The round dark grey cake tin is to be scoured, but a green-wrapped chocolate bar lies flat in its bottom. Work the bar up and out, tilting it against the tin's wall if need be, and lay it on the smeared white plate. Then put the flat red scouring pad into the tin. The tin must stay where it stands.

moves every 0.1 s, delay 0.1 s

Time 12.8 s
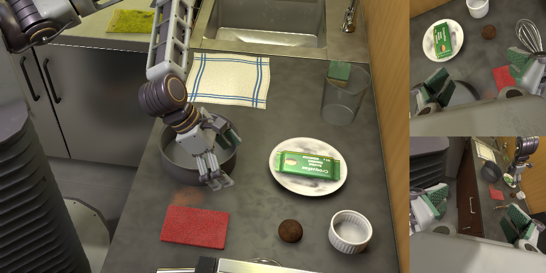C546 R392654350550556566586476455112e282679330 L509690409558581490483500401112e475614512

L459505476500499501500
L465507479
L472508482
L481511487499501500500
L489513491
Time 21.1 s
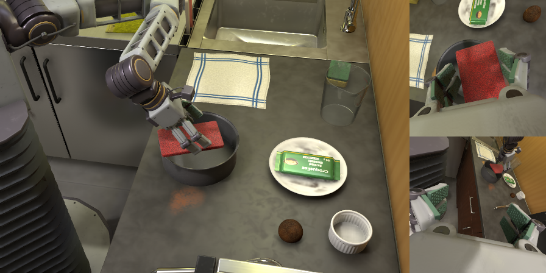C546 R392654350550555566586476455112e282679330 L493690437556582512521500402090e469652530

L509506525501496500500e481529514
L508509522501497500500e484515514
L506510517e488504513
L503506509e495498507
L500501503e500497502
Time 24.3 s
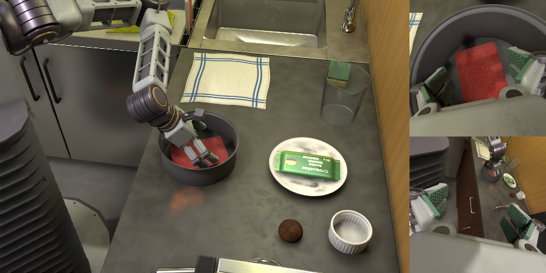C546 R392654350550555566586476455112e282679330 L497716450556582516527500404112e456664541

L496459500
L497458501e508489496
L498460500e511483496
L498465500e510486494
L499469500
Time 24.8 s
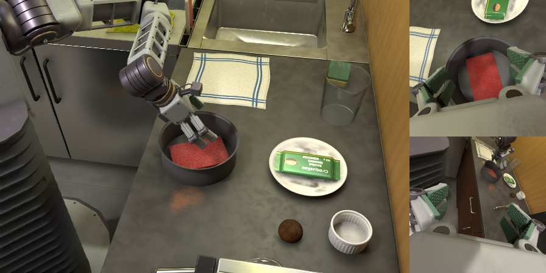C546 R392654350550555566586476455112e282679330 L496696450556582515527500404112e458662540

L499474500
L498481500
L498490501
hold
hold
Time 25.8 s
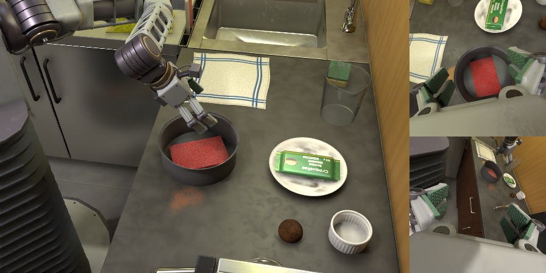C546 R392654350550555566586476455112e282679330 L496684449556581516527500404112e461660538

hold
hold
hold
hold
hold
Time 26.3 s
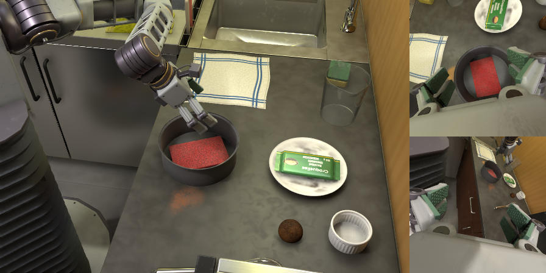C546 R392654350550555566586476455112e282679330 L496684449556581516527500404112e461660538

done
